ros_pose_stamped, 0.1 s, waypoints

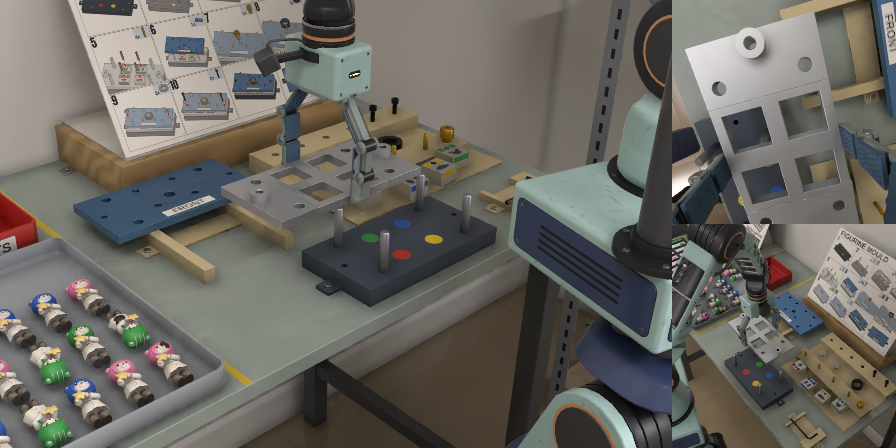R 379 242 916, 1 1 -100, 97 26 1, 119. Base. Camera -579 741 1436, 77 -42 -48, -47 -88 2
pose: {position: {x: 0.3793, y: 0.2420, z: 0.9161}, orientation: {x: 0.610, y: 0.793, z: 0.007, w: 0.001}}
gripper: {position: 0.1193}
base: {forward: 0.0000, left: 0.0000, turn_left: 0.000}

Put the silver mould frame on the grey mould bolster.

pose: {position: {x: 0.3458, y: 0.1763, z: 0.9217}, orientation: {x: 0.610, y: 0.792, z: 0.001, w: 0.002}}
gripper: {position: 0.1098}
base: {forward: -0.0003, left: -0.0004, turn_left: 0.000}
